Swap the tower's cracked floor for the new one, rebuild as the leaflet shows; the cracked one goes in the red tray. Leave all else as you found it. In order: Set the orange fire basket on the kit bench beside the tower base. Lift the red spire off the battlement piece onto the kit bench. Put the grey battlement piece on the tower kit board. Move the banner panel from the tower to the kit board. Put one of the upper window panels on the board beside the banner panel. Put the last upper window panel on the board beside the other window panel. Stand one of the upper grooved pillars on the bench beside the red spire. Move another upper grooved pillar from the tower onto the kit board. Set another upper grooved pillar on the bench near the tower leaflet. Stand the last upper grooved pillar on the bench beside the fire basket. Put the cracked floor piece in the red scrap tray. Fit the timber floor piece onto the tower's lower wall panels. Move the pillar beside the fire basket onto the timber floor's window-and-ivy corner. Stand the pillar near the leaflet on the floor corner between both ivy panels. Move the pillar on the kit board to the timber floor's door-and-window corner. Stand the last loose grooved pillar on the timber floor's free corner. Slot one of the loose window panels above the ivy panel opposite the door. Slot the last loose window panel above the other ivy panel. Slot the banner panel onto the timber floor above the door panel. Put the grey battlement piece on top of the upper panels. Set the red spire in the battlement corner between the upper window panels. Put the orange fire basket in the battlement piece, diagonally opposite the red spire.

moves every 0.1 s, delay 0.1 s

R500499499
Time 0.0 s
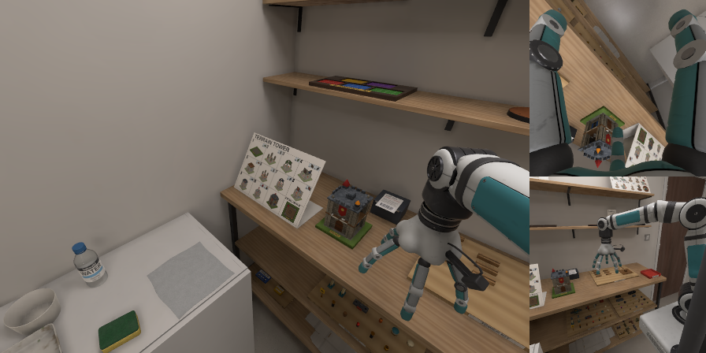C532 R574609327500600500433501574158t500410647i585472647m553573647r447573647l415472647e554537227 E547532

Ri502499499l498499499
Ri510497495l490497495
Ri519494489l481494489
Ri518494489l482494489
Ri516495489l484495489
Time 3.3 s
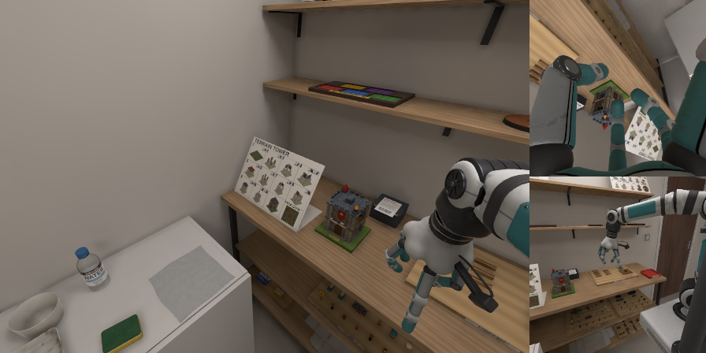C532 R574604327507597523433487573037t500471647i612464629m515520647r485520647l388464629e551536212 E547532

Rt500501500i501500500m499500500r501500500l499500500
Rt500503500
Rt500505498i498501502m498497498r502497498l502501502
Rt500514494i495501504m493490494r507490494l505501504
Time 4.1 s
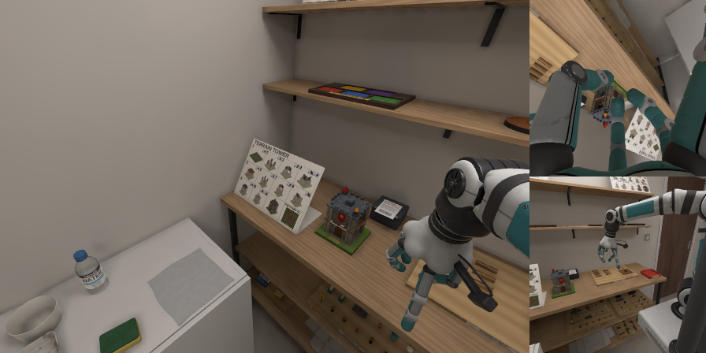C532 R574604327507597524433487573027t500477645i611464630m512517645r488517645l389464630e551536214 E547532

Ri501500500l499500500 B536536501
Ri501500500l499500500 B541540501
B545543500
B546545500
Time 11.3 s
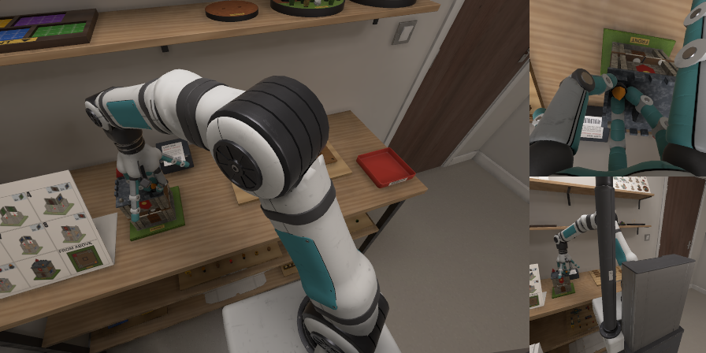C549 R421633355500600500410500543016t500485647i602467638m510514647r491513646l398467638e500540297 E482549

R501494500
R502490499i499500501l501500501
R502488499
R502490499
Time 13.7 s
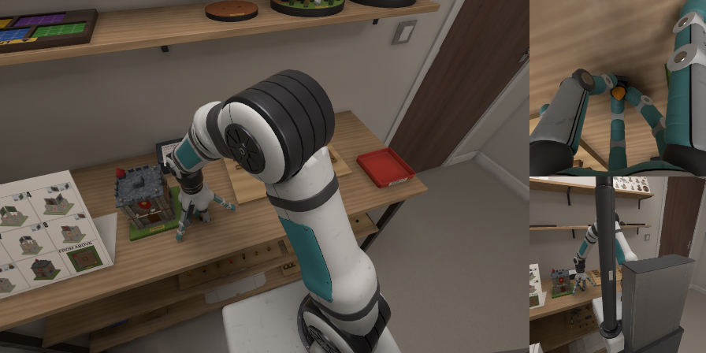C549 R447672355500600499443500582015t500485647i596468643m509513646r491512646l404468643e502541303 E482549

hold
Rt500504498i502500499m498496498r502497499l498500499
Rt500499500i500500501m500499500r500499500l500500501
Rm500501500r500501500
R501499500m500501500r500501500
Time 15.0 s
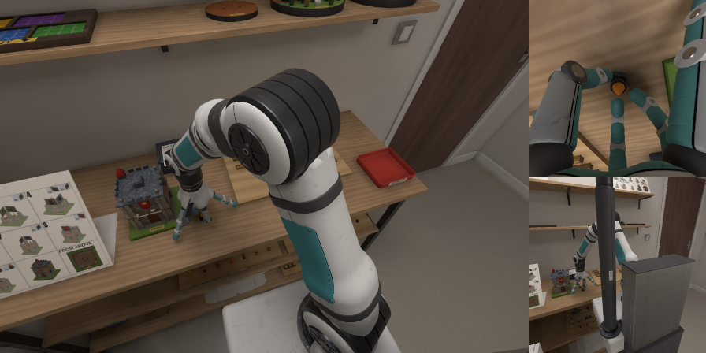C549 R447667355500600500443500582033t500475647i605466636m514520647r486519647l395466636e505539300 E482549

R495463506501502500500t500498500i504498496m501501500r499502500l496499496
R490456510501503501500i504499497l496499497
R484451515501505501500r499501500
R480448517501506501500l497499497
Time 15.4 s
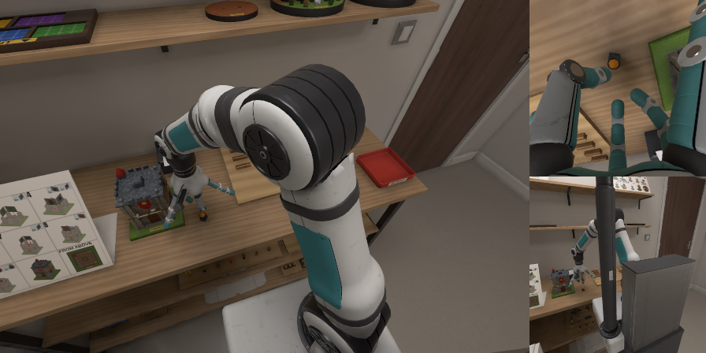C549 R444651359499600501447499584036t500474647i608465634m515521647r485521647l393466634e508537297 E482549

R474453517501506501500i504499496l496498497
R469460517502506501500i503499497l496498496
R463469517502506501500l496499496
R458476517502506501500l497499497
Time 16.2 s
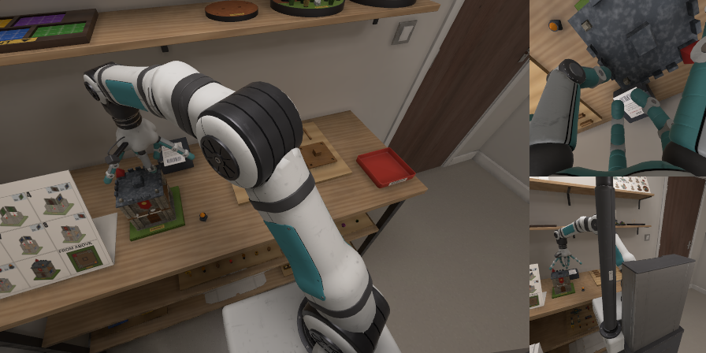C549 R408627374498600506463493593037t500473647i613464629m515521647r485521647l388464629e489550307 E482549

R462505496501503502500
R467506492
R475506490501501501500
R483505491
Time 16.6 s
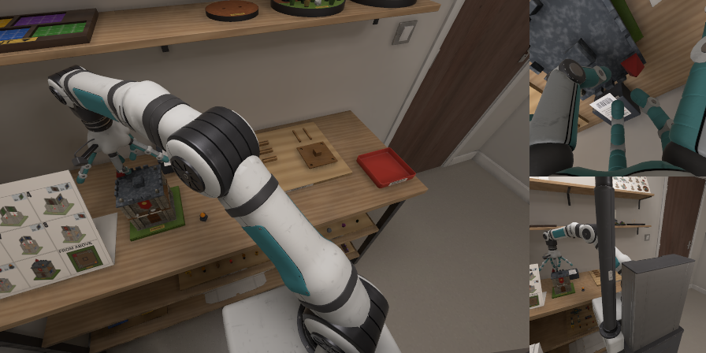C549 R394629372497600507466492594037t500473647i613464629m515521647r485521647l388464629e479559309 E482549

R493502494
R499500497
hold
hold
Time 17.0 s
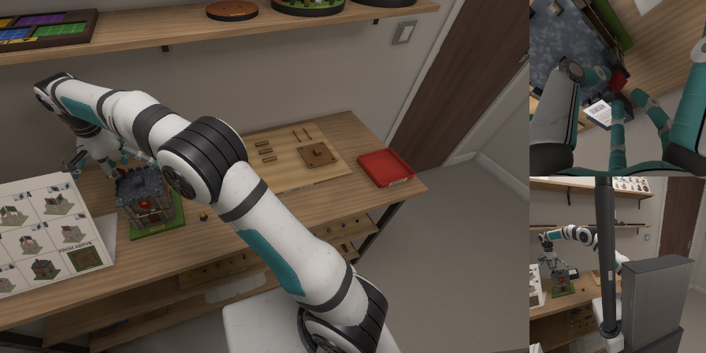C549 R390630370497600508466492594037t500473647i613464629m515521647r485521647l388464629e478560309 E482549

R502504500
R502509500t500502500m498498500r501499500
R502509499501501500500t500505500m497495500r503496500
R502505499t500505500m497495500
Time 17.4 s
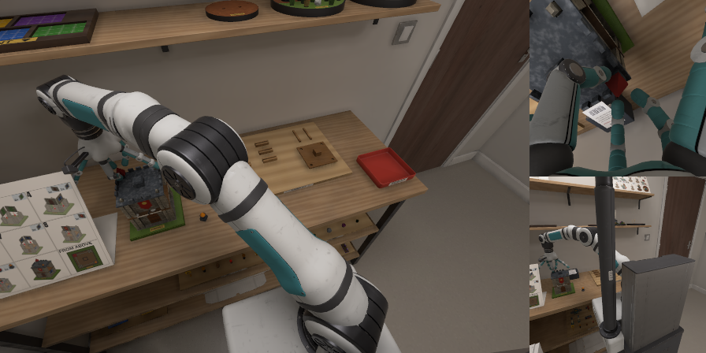C549 R390633370497600508466492594035t500474647i613464629m514520647r485521647l388464629e478561309 E482549

R502502499t500505500m496495500r503496500
R501500499500500501500t500505500m496495500r503496500
Rt500503500m496495499r503496500
Rt500500499m499499499r503496500
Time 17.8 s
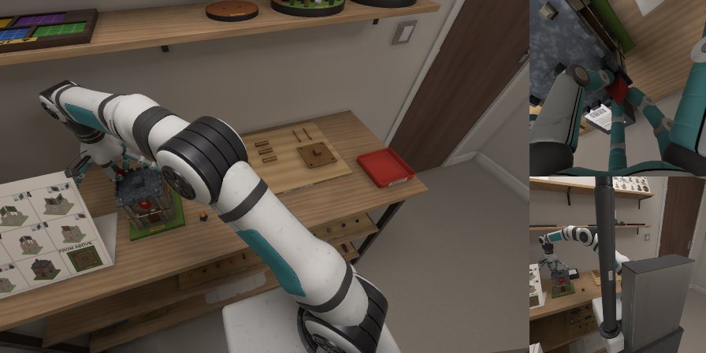C549 R390634370497600509467491594023t500479648i613464629m511515648r489516647l388464629e478560309 E482549

Rt500503499m498496498r501499499
Rt500507497i498500501m497494497r502497498l501500501
R502498500t500511495i494502505m495492496r503495496l506502505
R502494500t500511494m495491495r504493496
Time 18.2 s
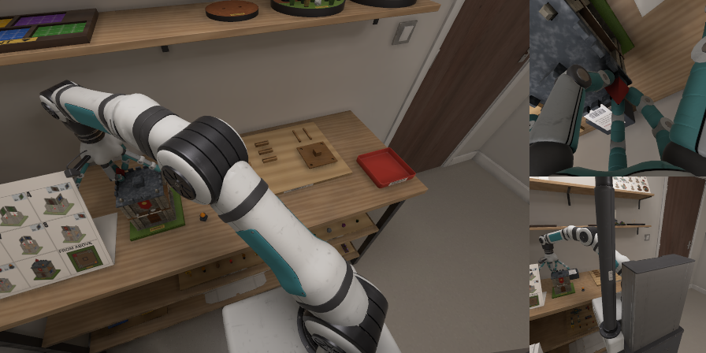C549 R390634370497600509467491594022t500480647i610464631m510515647r489515647l389464631e478560309 E482549

R502489499t500511495i494502505l506502505
R501487499t500510495i494502505l506502505
R502489500i494502505l506502505
R505493501500498500500i494502504l506502504
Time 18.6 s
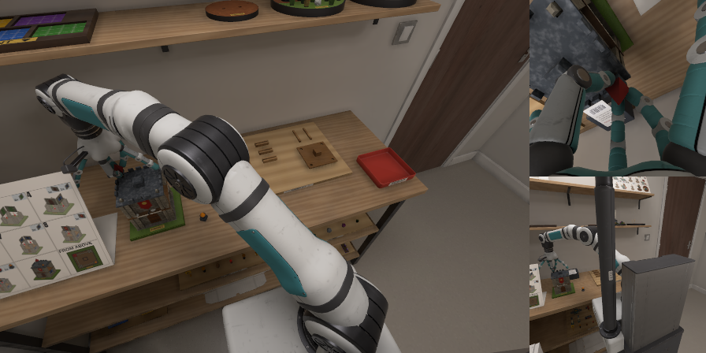C549 R391630370497600509467491594021t500480647i603467637m510515647r490515646l397467638e478560309 E482549

R508494502500497500500i494502504l506502504
R513494504499494500500i493502504l506502504
R519494506499491499500i493502504l507502504
R527493508500486499500i493502504l507502504
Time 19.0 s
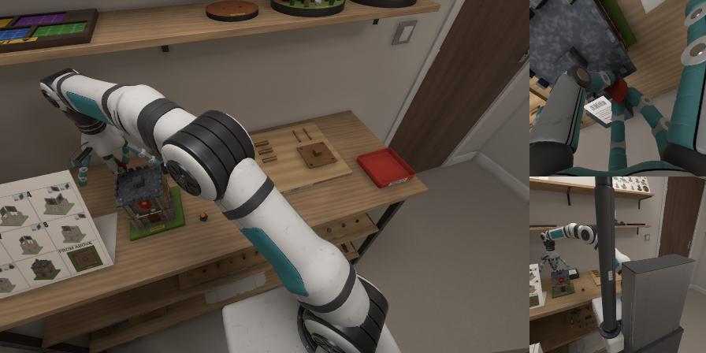C549 R396628372496600508459492591021t500480647i596469641m509515647r490515646l403469642e482557309 E482549

R533494509499482500500i493502504
R536494509499479500500l504502502
R537496509499476499500
R538499508500474499500
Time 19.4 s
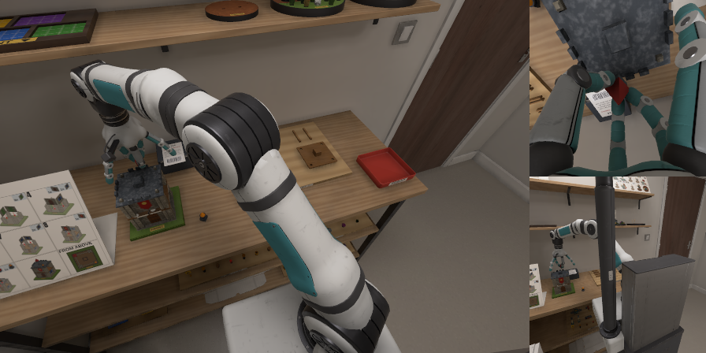C549 R410626376495600505433493574021t500480647i590471645m509515647r490515646l409471644e491549308 E482549

R539504509500474500500m497491495r502493496l502500501
R540510508499472500500
R540517508499470500500
R537527506500469500500
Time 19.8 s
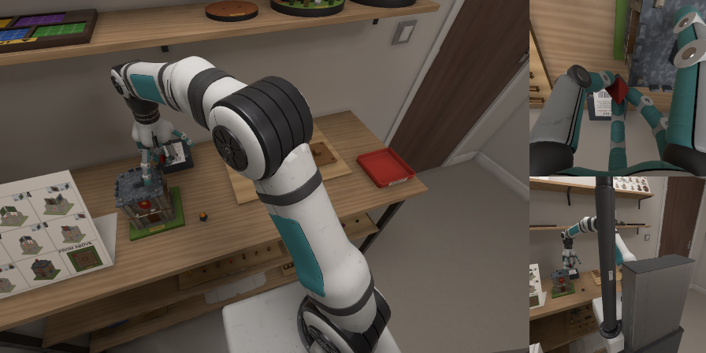C549 R426631380493600501409493540021t500480647i589471645m510514647r489515646l411471645e500544307 E482549

R535536504500469501500
R531544503500468501500
R527548502501469501500
R522549500501472501500
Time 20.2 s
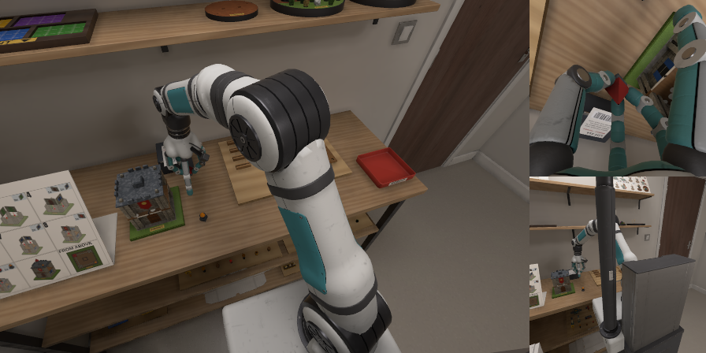C549 R439650381492600498400492494021t500480647i589471645m509514647r489515646l411471645e503544310 E482549

R519546499501476501500
R514540499501483501500m498491496r502494497
R509532499501490501500
R505523499500495500500
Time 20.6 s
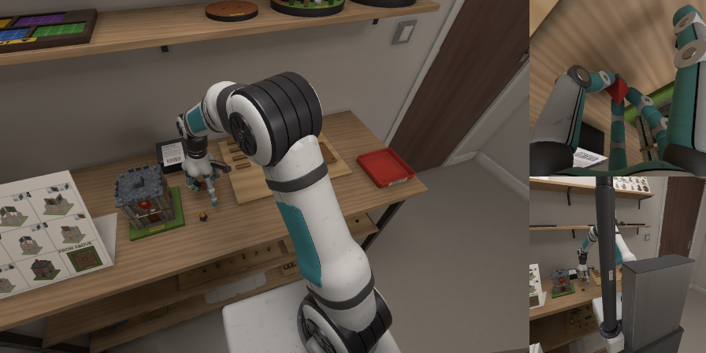C549 R445668381491600497406491468021t500480647i589471645m510514647r489515646l411471645e501548315 E482549

R503516499500498500500
R501511499
R501507499
R501503500
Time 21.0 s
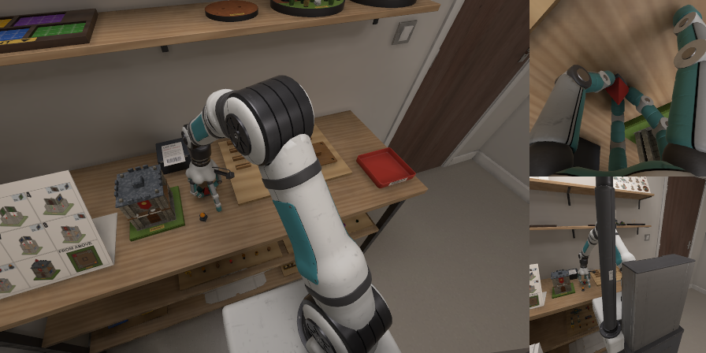C549 R445673381491600496406491466021t500480647i589471645m510514647r489515646l411471645e500550317 E482549

hold
hold
Rt500508496m498493497r501495498
R501499499t500503499m499498499r500498499
Rt500499500m501500500r500501500
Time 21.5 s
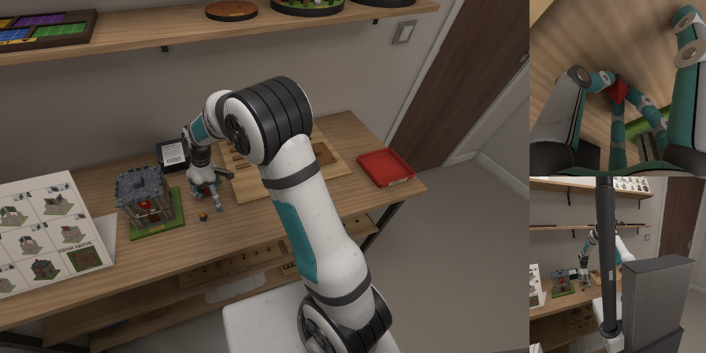C549 R445674381491600496406491467021t500480647i589471645m510514647r489515646l411471645e500550318 E482549

Rm501500500
Rt500499500m501500500r499501500
Rt500499500m501501500
Rt500497500m502503500r498502500
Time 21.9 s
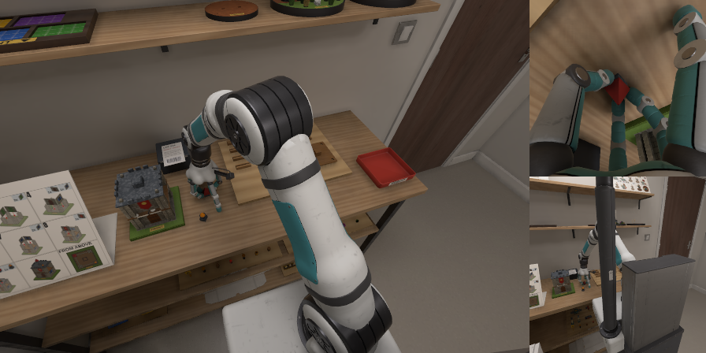C549 R445674381491600496406491467025t500478647i589471645m511516647r489517646l411471645e500550318 E482549

R501498500t500494499i508497496m506507499r496505500l492498496
R501491500i513496492m505506499l487496492
R501483499t500498500i513496492m503504500l483495489
R501478499i512496491m501501500l485495489
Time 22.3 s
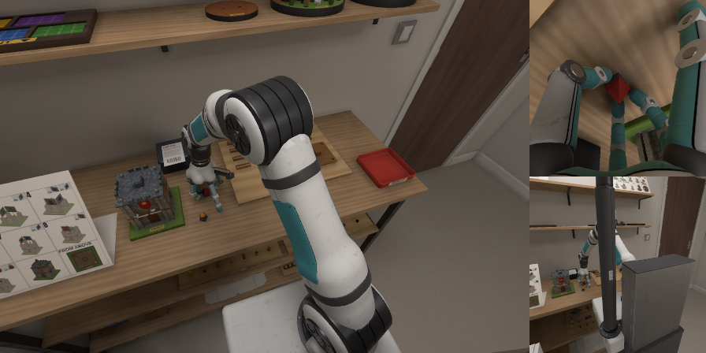C549 R445670381491600496406491467037t500473646i599468640m515522646r485521646l400467639e501549316 E482549

R501476499500501500500t500498500i512496491m502502500r498502500l488496491
R499473499499505500500i510497492m502502500r498502501
R497469497499509500500l496499496
R494465495499517500500
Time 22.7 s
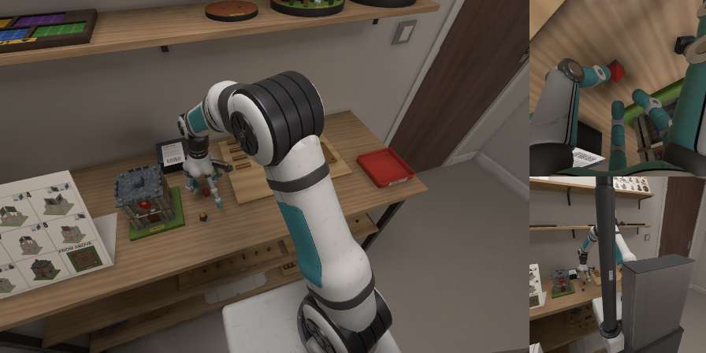C549 R445661381491600496405490471041t500471647i611464631m517523646r484523646l388464630e503545312 E482549

R491462493498524500500i502499498r499501500
R489461493497527499500i503499497
R488463493497528499500
R485465492497529499500
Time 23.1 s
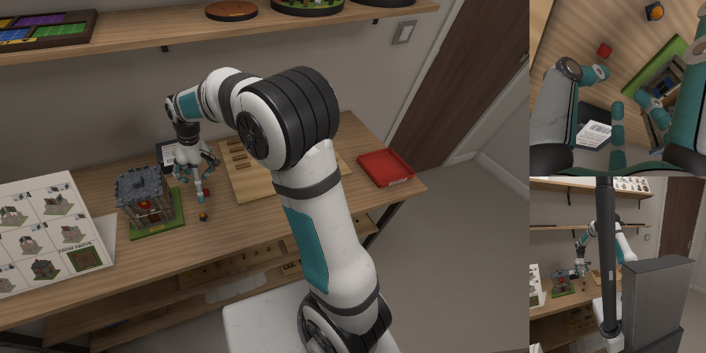C549 R440645378491600497401491507043t500471646i612464630m517524647r483524647l388464629e505542307 E482549

R483468490497530500500
R481472489497529500500
R478476488497529499500
R475483487496529499500
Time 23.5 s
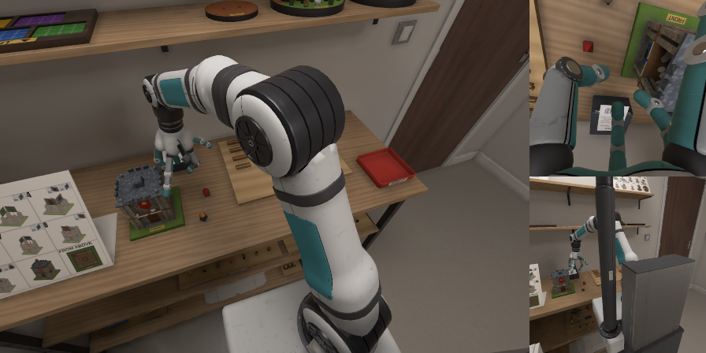C549 R432632374490599497413493549043t500471646i611464631m517524647r483524647l388464629e504541304 E482549

R472489486496529500500
R470494486497529500500
R469497485497529499500
R469500485497526499500
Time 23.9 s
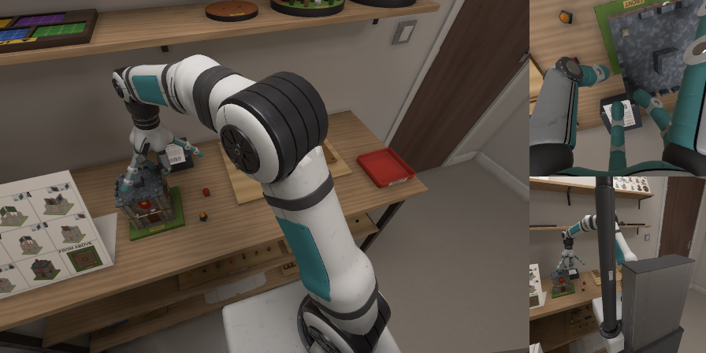C549 R417628368490599496446498584043t500471646i611464631m517524647r483524647l388464629e498543304 E482549

R471502487498521500500
R477503489499513500500
R484502491499507500500
R492501495
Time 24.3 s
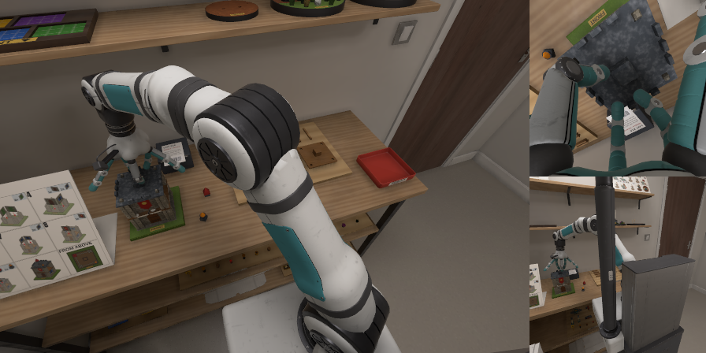C549 R407629363491600496465500594043t500471646i611464631m517524647r483524647l388464629e492547304 E482549

R498499498500501501500
hold
hold
R502499500
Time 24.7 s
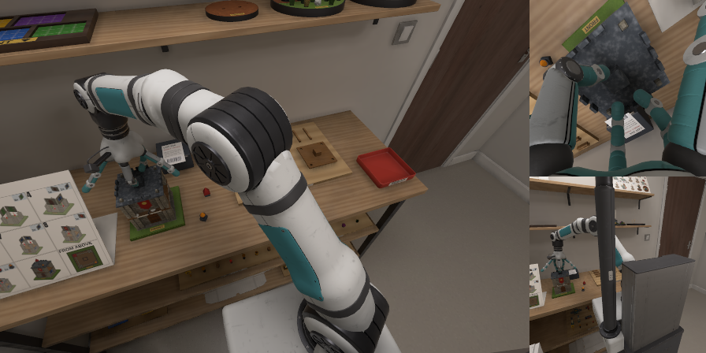C549 R406630363490599496467500594043t500471646i611464631m517524647r483524647l388464629e492547304 E482549

hold
R502503500
R502510500
R501512500t500503500m498497500r502497500
R501509500t500505500m497496500r503496500
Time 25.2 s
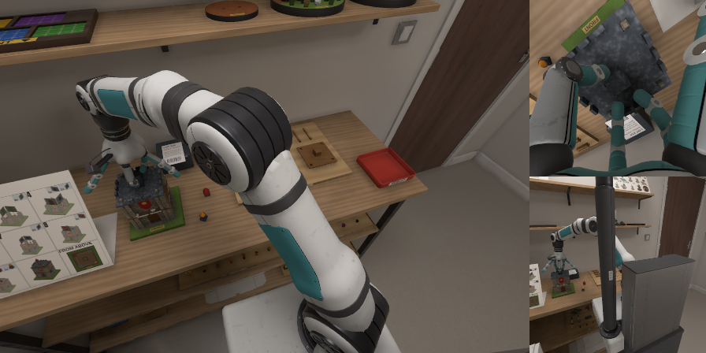C549 R406633363490599496467500594043t500471646i611464631m517524647r483524647l388464629e491548305 E482549

R502505500m497496500r503496500
R502502499t500505500m497496500r503495500
Rt500505500m497496500r503495500
Rt500505500m497496500r503495500
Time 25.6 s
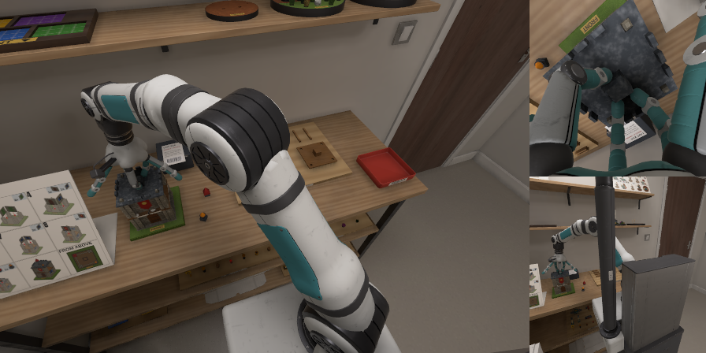C549 R406635363490599496467500594032t500477647i611464631m514519647r486519647l388464629e491548305 E482549

Rt500501499m499499499r501499499
R501499500t500505497i500500499m497496497r503496497l500500501
Rt500509495i497501502m495493496r505493495l502501502
R501495500t500512494i494502505m495492495r506491495l506502505
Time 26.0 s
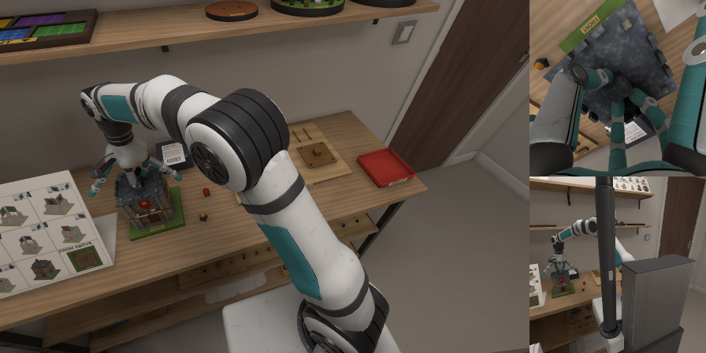C549 R406635363490599496467500594028t500478646i609465633m513518646r487518647l387464629e491548305 E482549

R502489499i494502505l506502505
R502486499i496501503m496493496l506502505
R502487499i498501502l506502505
R502489500r504492496l506502505
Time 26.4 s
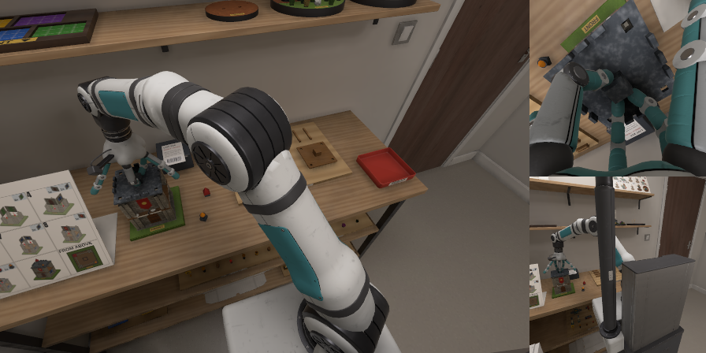C549 R406631363490599496467500594027t500478646i600467640m512517646r488517646l395466636e492547305 E482549

R502491501500501500500l506502504
R505492502500503500500i499500500l506502504
R509493504500505500500m497493497l507502504
R515493507500508499500i498500501l507502504
